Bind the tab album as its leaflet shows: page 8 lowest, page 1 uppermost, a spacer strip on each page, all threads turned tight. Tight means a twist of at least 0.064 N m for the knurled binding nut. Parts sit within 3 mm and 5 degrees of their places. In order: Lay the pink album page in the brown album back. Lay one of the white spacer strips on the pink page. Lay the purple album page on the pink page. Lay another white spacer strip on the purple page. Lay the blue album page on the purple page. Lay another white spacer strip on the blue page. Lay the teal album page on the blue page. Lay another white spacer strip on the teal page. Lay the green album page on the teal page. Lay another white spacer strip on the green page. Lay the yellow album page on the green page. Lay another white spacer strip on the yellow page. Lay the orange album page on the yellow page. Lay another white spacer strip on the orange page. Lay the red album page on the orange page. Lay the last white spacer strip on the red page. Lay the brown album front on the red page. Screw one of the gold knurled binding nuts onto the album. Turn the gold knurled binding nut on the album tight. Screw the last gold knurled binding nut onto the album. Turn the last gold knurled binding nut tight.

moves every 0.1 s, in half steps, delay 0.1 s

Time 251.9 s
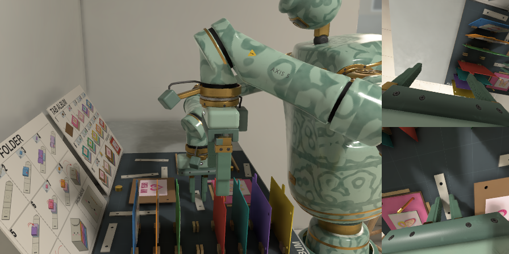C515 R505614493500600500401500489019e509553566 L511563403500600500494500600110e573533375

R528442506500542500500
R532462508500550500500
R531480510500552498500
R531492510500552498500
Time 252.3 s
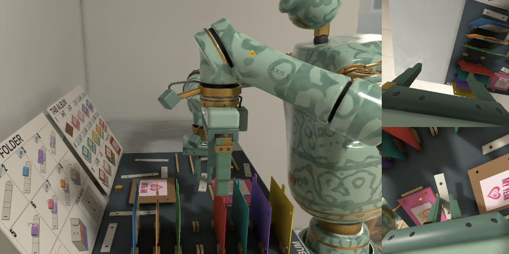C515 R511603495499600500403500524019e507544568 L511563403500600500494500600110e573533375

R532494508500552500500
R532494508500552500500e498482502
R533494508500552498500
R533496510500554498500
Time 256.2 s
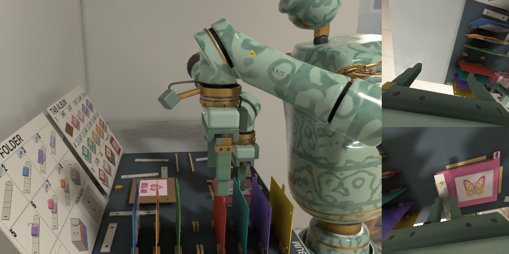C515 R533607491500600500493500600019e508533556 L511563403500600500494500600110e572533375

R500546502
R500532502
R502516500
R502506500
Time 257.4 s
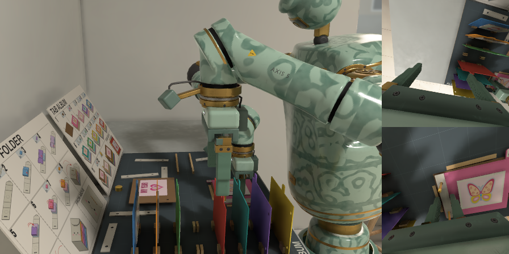C515 R533614491500600500493500600024e508536556 L511563403500600500494500600110e573533375

R483412491491486507500
R465414480483474515500e498462528
R454430473477464520500
R452446471474460522500
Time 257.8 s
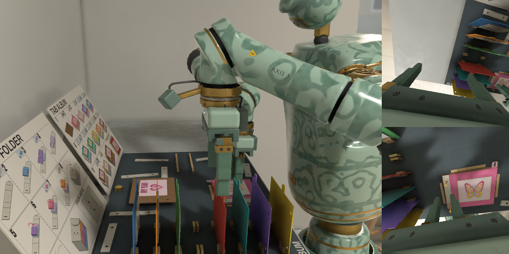C515 R528597488493599491480507598024e508528561 L511563403500600500494500600110e573533375

R460460471472458524500
R472468472472458524500
R484476475472458526500
R496482478470458526500
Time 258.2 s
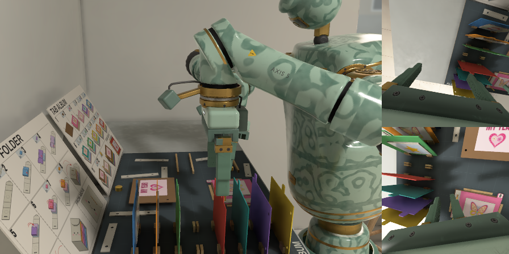C515 R520589482482593468450519584024e507533569 L511563403500600500494500600110e573533375

R509490481470458524500
R517496481472458524500
R525500482472458524500
R531502484470458524500
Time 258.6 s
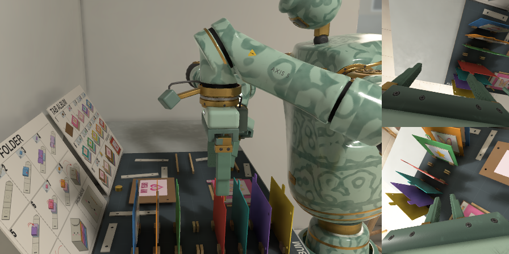C515 R522587477480580444423523560024e508545577 L511563403500600500494500600110e573533375

R533502488470458524500
R533502488472458524500
R533502486472458524500
R533502486470458524500
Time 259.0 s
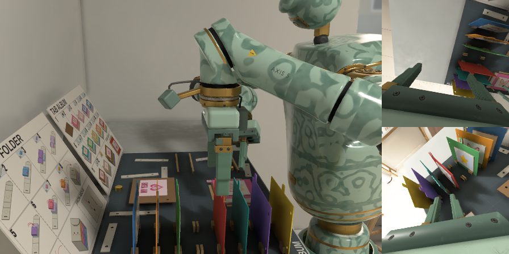C515 R529587474488564424406516528024e512558586 L511563403500600500494500600110e573533375

R535504484470458524500
R534508478472460522500
R527516462481470517500
R517522453489484509500
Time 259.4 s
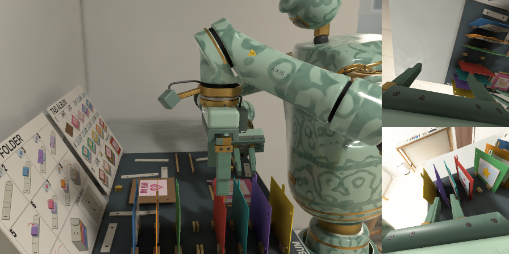C515 R536589470503546411400503498024e515564588 L511563403500600500494500600110e573533375

R509518459496494504500
R506512474
R503504488
hold
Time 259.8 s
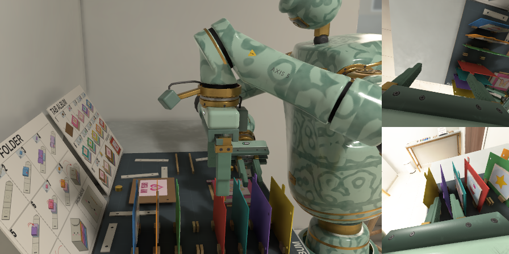C515 R538593463506544410400500493024e515567582 L511563403500600500494500600110e573533375

hold
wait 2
R500500500500500500476
hold
hold
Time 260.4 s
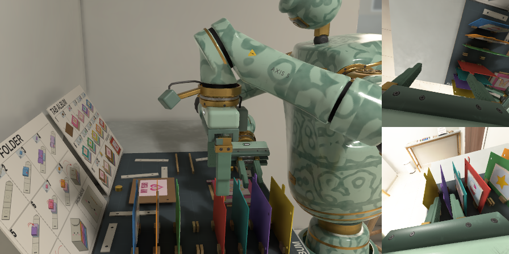C515 R537593462506544410400500493007e515567582 L511563403500600500494500600110e573533375

hold
hold
hold
R504476502
R503450508502500498500
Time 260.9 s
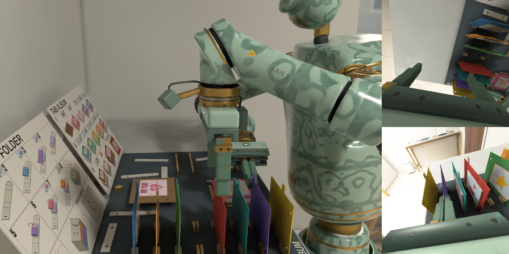C515 R537590463506544410400499493001e514567582 L511563403500600500494500600110e573533375

R500426534506504494500
R496416562511508489500
R492418586513512483500
R487426595514514477500
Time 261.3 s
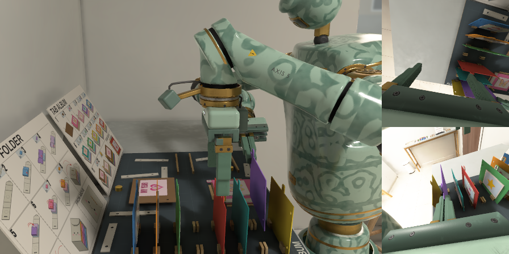C515 R536573477504551414400509500001e511550591 L511563403500600500494500600110e573533375

R481448601512516467500
R477470601511520457500
R473482598507520452500
R471490592506520450500
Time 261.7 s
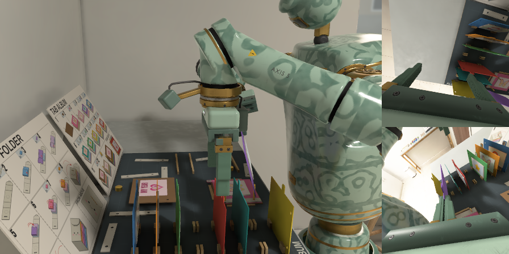C515 R532567495508555417407534513001e519537613 L511563403500600500494500600110e573533375

R474510578506516448500
R477528565504512446500
R480542555502508444500
R481546549502504446500
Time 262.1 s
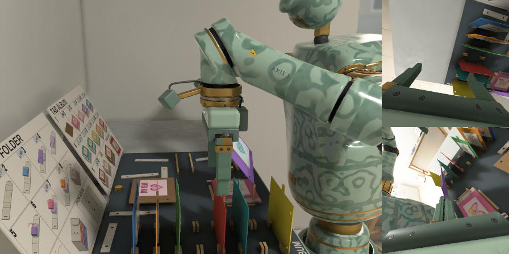C515 R527572510521552417428566523001e531541626 L511563403500600500494500600110e573533375

R483542543502502446500
R483538541502502446500
R485540541502502446500
R485542543502504446500
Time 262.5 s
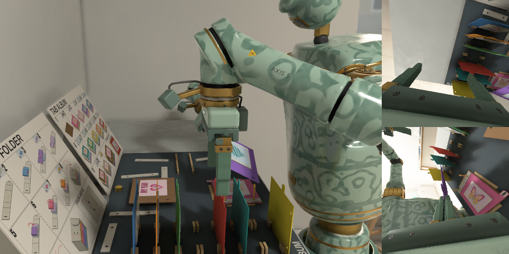C515 R524581519539540417460588524001e535550629 L511563403500600500494500600110e573533375

R483546543502504448500e516548499
R483550539502502450500e523578492
R488542529501502462500e527584486
R493530520502502474500e525568488
